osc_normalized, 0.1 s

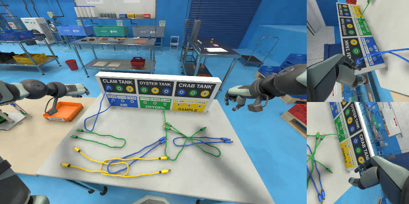R 478 -274 1076, 8 -19 -98, 91 42 -1, 10, tips 13 23 105, 13 56 105, 5 37 63, -8 34 55. L 529 435 1029, 56 33 -76, -58 81 -7, 11, tips 13 -23 105, 13 -56 105, 6 -37 63, -9 -34 55. Base. Head 7 41. Camera 136 10 1369, 74 9 -66, 12 -99 0

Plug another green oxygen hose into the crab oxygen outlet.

[0.000, 0.000, 0.000, 0.000, 0.000, 0.000, 0.76, 0.000, 0.000, 0.000, 0.000, 0.000, 0.000, 0.000, 0.000, 0.000, 0.000, 0.000, 0.000, -0.108, 0.068, -0.051, -0.012, 0.008, 0.144, 0.73, 0.000, 0.000, 0.000, 0.000, 0.000, 0.000, 0.000, 0.000, 0.000, 0.000, 0.000, 0.000, 0.000, 0.000, 0.000, 0.000, 0.000]
